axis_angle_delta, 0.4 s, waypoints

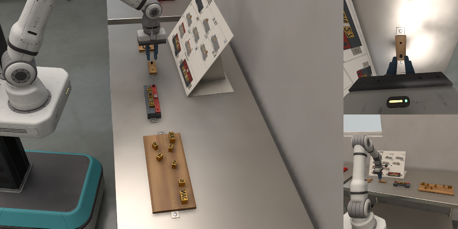R 525 220 50, 0 0 -100, -96 -27 0, 20. Base. Camera 663 -1051 955, -3 72 -70, 100 6 3

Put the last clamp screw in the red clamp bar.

position: 0.0 -0.1 -2.3; rotation: 0.72 -0.10 -0.68 0.1
base: 0.0 0.0 0.0
